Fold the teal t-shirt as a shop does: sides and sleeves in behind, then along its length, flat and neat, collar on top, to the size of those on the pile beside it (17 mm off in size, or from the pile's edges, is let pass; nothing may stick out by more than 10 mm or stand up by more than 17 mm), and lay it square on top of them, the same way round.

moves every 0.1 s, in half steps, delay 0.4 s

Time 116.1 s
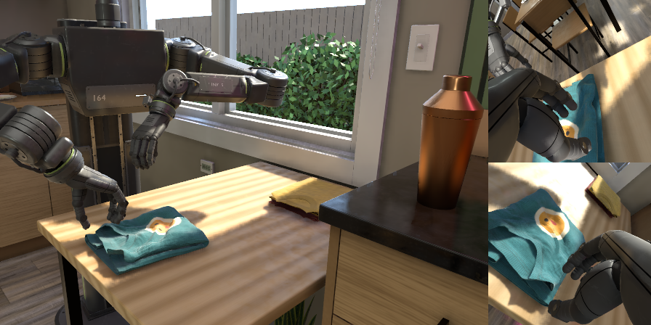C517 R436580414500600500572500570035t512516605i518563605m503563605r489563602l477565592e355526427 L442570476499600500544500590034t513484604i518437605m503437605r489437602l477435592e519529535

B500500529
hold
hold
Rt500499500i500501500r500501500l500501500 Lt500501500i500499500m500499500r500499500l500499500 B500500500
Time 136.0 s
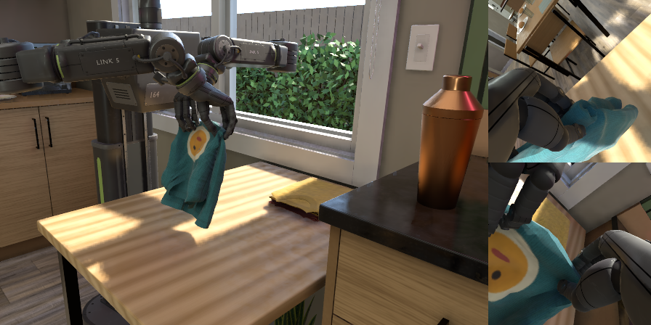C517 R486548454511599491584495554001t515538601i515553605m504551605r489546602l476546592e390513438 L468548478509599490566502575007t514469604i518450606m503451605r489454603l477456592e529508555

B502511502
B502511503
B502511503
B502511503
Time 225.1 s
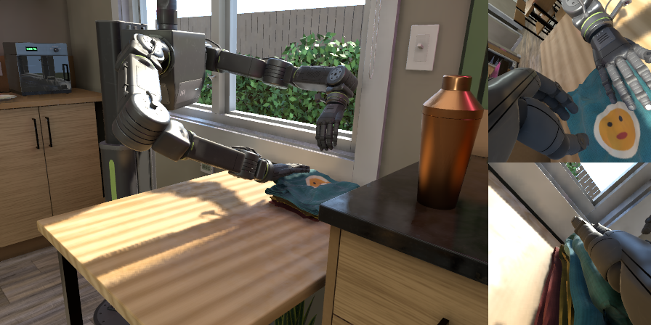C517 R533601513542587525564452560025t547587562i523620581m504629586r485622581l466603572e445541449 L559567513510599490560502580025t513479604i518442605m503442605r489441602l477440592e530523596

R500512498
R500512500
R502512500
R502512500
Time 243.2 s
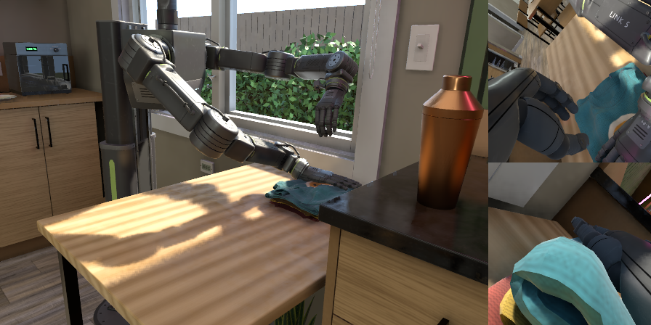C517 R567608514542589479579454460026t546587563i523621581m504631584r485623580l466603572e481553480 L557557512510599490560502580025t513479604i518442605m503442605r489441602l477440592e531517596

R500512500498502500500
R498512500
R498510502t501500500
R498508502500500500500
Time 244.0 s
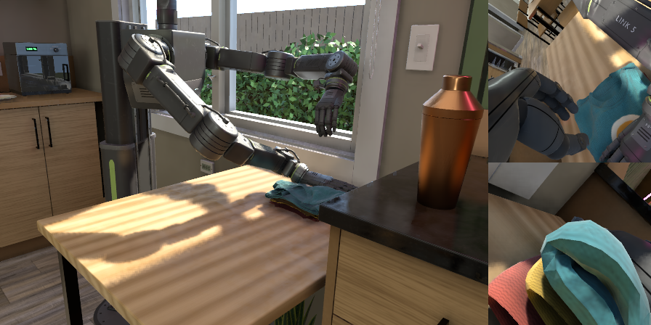C517 R567612514541588479579453460026t547587562i523621581m504631584r485623580l466604571e481554482 L557557512510599490560502580025t513479604i518442605m503442605r489441602l477440592e531517596

Rt499500500r500498502
Rr500498502l500499501
Rr500498502
hold
Rr500499502
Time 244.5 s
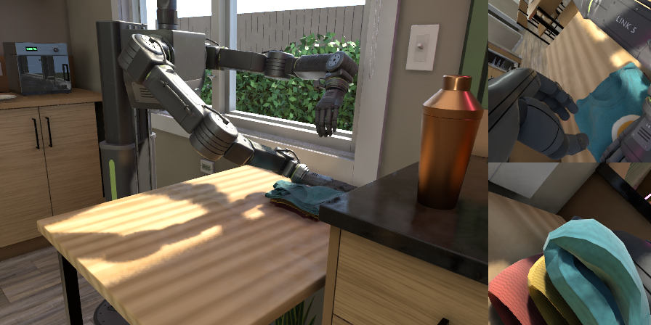C517 R567612514541589479579454460026t547587562i523621581m504631584r485622581l467603571e481555482 L557557512510599490560502580025t513479604i518442605m503442605r489441602l477440592e531517596

Rr500499502l499499501
Rr500499501
Rt501500500r500500501
hold
Rr501500500l500499502
R498498500r501500500
R498496500r501499500
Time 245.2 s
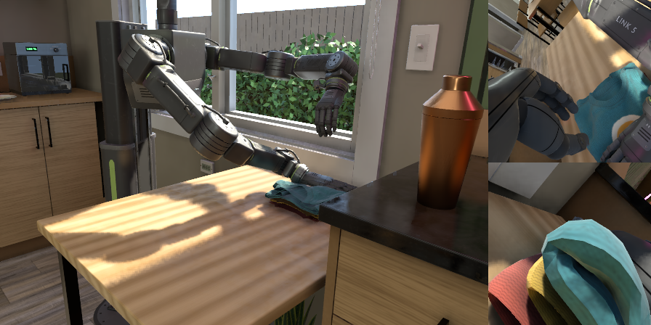C517 R567612514541589479579454460026t546587562i523621581m504631584r485620583l466603571e481555482 L557557512510599490560502580025t513479604i518442605m503442605r489441602l477440592e531517596

R498490500r500499500l500499500
R498484502t499500500r500499499l500501499
R498478502r500499499l500500499
R498472502r500503494
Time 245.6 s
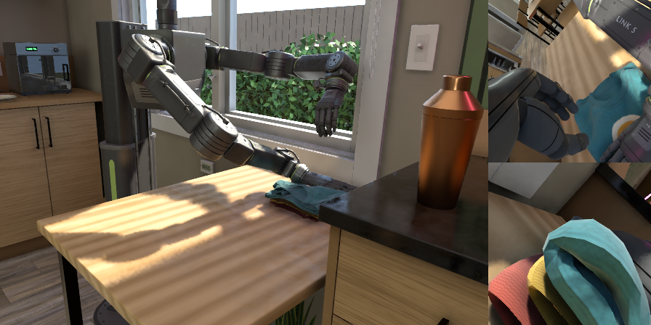C517 R567612514541589479579454460026t547587562i523621581m504631584r485621584l466603572e481555482 L557557512510599490560502580025t513479604i518442605m503442605r489441602l477440592e531517596

R496466502r499504493e506484488
R494462504r499503495
R492462504r500502499l500501500
R490462506r500499503
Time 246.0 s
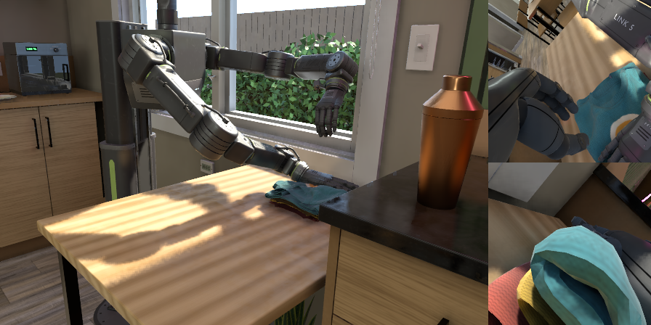C517 R567610514541589479579454460026t546587562i523621581m504631584r486618586l466603571e481554481 L557557512510599490560502580025t513479604i518442605m503442605r489441602l477440592e531517596

R486462506r500499502
R480464508r500499501
R476466508500496500500
R470468510500494500500
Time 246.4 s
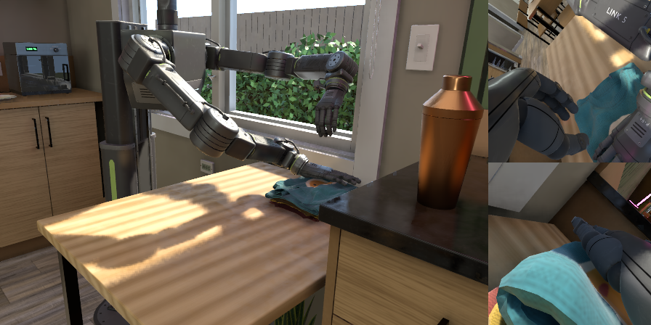C517 R566604514541589479579453460026t546587562i523621581m504631584r485622580l466603571e481551479 L557557512510599490560502580025t513479604i518442605m503442605r489441602l477440592e531517596

R464470508500492500500
R458474512500490500500
R452478510500490500500e454528482
R446482510500490500500e434552488
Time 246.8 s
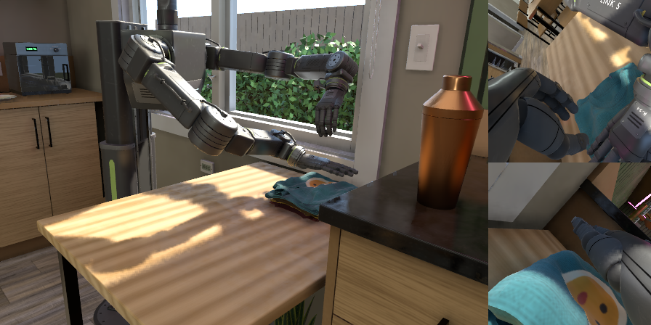C517 R563598515542588479579453460026t546587562i523621581m504631584r485621582l466603572e480550476 L557557512510599490560502580025t513479604i518442605m503442605r489441602l477440592e531517596

R438484506500492500500e422562492
R434486504498492498500e424554490
R430488504498492498500e426544490
R428492504498490498500e430534488
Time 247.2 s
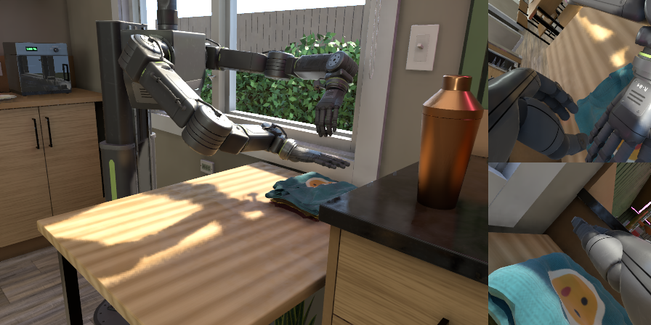C517 R557593517543588481581453464026t546587562i523621581m504631584r485622582l466603572e476550472 L557557512510599490560502580025t513479604i518442605m503442605r489441602l477440592e531517596

R428494504500490500500e432522486
R428494504500492500500e438514484
R430496504500492500500e442508484
R432498504500492500500e442510486
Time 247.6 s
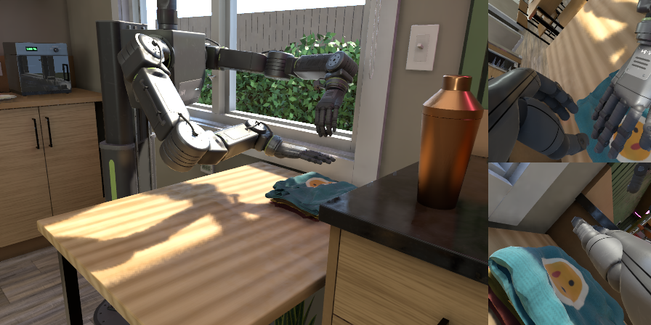C517 R546591518544588484583453469026t546587562i523621581m504631584r485622582l466603572e463559470 L557557512510599490560502580025t513479604i518442605m503442605r489441602l477440592e531517596

R438498504500492500500e440512490
R442498502500494500500e440512496
R448498502498494500500e442512500
R456498502e446512502
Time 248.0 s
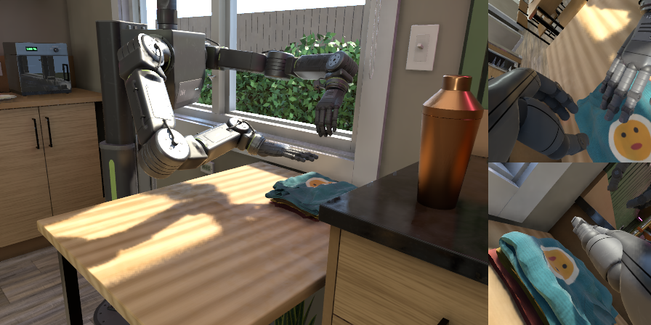C517 R534590518545588486584453473026t546587562i523621581m504631584r485622582l466603572e452562467 L557557512510599490560502580025t513479604i518442605m503442605r489441602l477440592e531517596

R462500502500496500500e454508502
R470500502500496500500e462504500
R476500504500496500500e470504502
R482498504e476506504
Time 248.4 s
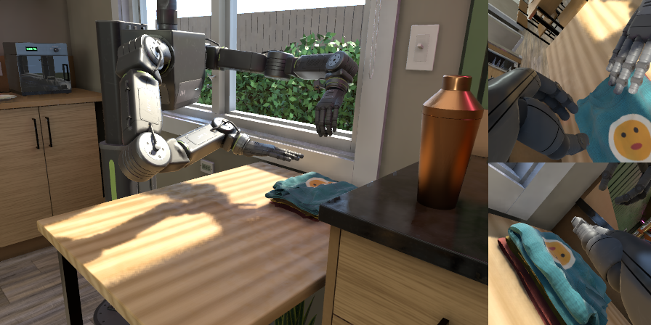C517 R523589518546588488585453477026t546587562i523621581m504631584r485622582l466603572e441564465 L557557512510599490560502580025t513479604i518442605m503442605r489441602l477440592e531517596

R486500504500498500500e480506506
R490500502e484506506
hold
hold
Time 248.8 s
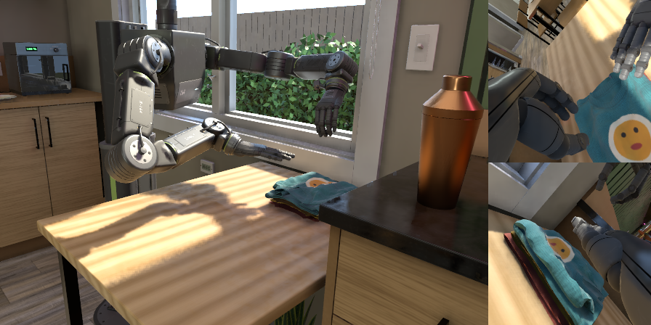C517 R518589518546588489586453479026t546587562i523621581m504631584r485622582l466603572e434565465 L557557512510599490560502580025t513479604i518442605m503442605r489441602l477440592e531517596

hold
R500498502
R502498500500498500500e492502504
R502498498500494500500e488500502
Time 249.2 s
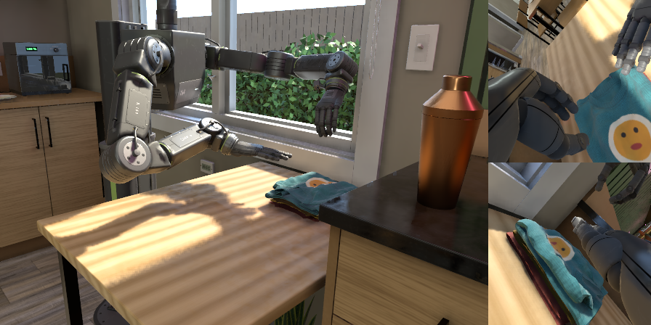C517 R516590518546588490586453480026t546587562i523621581m504631584r485622582l466603572e430566466 L557557512510599490560502580025t513479604i518442605m503442605r489441602l477440592e531517596

R504500496500492500500e484498496
R504500494500488498500
R508500492500486498500
R510500490500482498500
R510500488500480498500
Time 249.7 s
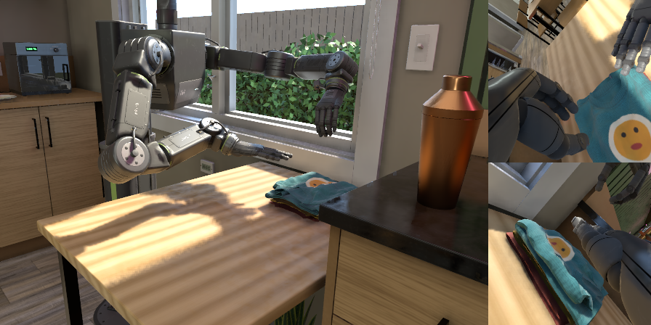C517 R517589518546588490586453481026t546587562i523621581m504631584r485622582l466603572e429566467 L557557512510599490560502580025t513479604i518442605m503442605r489441602l477440592e531517596

R510500488502476498500
R510500486502474498500
R512502486502472498500
R512502486502472498500
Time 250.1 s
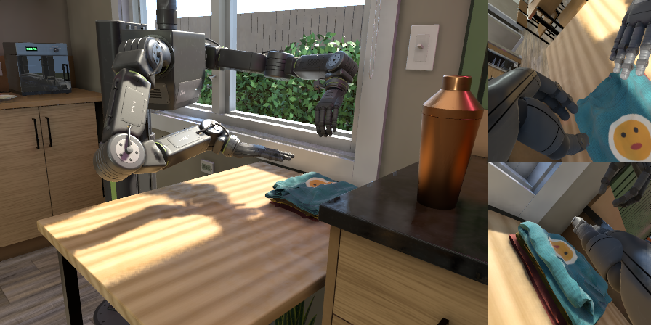C517 R518590517547588494587453488026t546587562i523621581m504631584r485622582l466603572e428564464 L557557512510599490560502580025t513479604i518442605m503442605r489441602l477440592e531517596

R512504488500470498500
R512504488502468498500
R510506490502466498500
R508506490502466498500
